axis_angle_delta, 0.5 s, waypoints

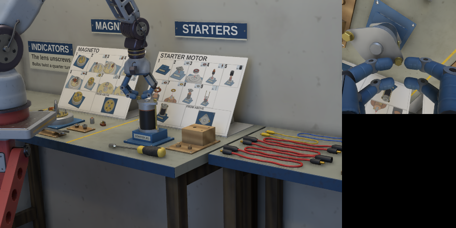R 668 -297 150, 11 0 -99, -2 100 0, 16, tips 18 -16 130, 18 16 131, -18 15 130, -18 -16 130. Base. Camera -1269 -725 573, 96 16 -24, 15 -99 -4

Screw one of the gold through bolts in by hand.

position: 0.0 0.0 0.0; rotation: 0.02 0.06 -1.00 0.5; gripper: 0.5; thumb: 0.0 0.5 0.0; index: 0.0 -0.5 0.0; middle: 0.0 -0.5 0.0; ring: 0.0 0.5 0.0
base: 0.0 0.0 0.0
